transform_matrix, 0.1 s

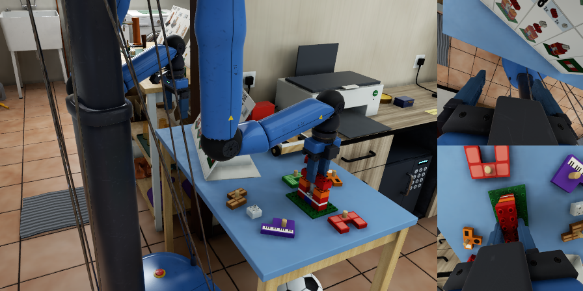R 391 -281 97, 0 0 -100, -98 18 0, 30. L 223 222 173, 0 0 -100, 0 -100 0, 94. Base. Camera -384 -787 631, 56 70 -45, 79 -61 3
right matrix: -0.177 -0.984 0.002 0.391 -0.984 0.177 0.000 -0.281 0.000 -0.002 -1.000 0.097; gripper: 0.030
left matrix: 1.000 0.000 -0.001 0.223 0.000 -1.000 0.000 0.222 -0.001 0.000 -1.000 0.173; gripper: 0.094
base: 0.000 0.000 0.000

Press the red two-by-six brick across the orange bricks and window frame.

right matrix: -0.185 -0.983 0.002 0.390 -0.983 0.185 0.000 -0.280 0.000 -0.002 -1.000 0.094; gripper: 0.000
left matrix: 1.000 0.000 0.000 0.223 0.000 -1.000 0.000 0.222 0.000 0.000 -1.000 0.173
